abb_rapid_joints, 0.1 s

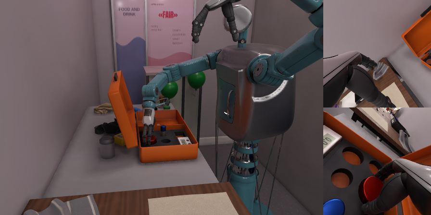R joints 84 7 -92 69 85 -45 -12, 533 89 855, 0 0 -100, 31 95 -1, 74, tips 15 2 125, 21 91 126, 4 91 125. L joints 24 120 26 94 118 -90 16, 373 428 1315, 0 0 -100, -100 0 0, 96, tips 15 12 123, 21 -106 124, 4 -106 125. Torso joints 277. Base. Camera 626 1099 1340, -14 -94 -31, -99 15 0
T_ROB_R: MoveAbsJ [84.1,6.6,-91.9,68.7,85.3,-45.4,-12.5], vmax, fine, tool0;
T_ROB_R: g_MoveTo 74.1;
T_ROB_R: Set_thumb [15.2,2.2,124.6];
T_ROB_R: Set_index [21.3,91.2,125.6];
T_ROB_R: Set_middle [3.8,91.3,125.3];
T_ROB_L: MoveAbsJ [24.4,119.7,25.8,94.2,117.6,-89.7,16.1], vmax, fine, tool0;
T_ROB_L: g_MoveTo 96.0;
T_ROB_L: Set_thumb [15.1,11.9,123.1];
T_ROB_L: Set_index [21.2,-105.6,124.3];
T_ROB_L: Set_middle [4.1,-106.2,125.3];
Set_torso [276.6];
Set_base [0.0,0.0,0.0];

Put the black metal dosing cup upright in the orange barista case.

T_ROB_R: MoveAbsJ [86.4,7.5,-90.6,71.0,85.7,-47.7,-10.8], vmax, fine, tool0;
T_ROB_R: g_MoveTo 74.3;
T_ROB_R: Set_thumb [15.2,1.7,124.6];
T_ROB_R: Set_index [21.3,91.4,125.6];
T_ROB_R: Set_middle [3.9,91.7,125.3];
Set_base [0.0,-0.1,0.0];
